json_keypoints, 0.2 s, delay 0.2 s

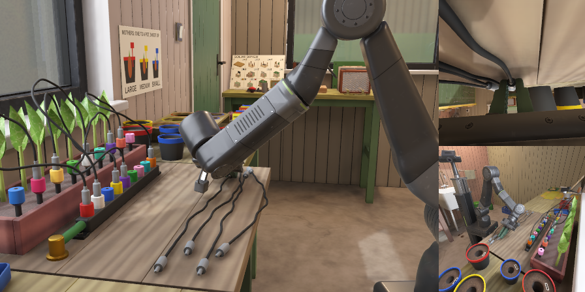R 470 -313 15, -30 -75 -58, 93 -37 0, 11. Base. Camera 522 716 314, -2 -98 -22, -100 2 0
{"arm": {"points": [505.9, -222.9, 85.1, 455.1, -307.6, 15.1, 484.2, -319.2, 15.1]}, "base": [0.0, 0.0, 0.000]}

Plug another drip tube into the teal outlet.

{"arm": {"points": [504.8, -225.3, 112.6, 460.1, -309.0, 38.5, 478.6, -317.0, 39.1]}, "base": [0.2, 0.1, 0.000]}
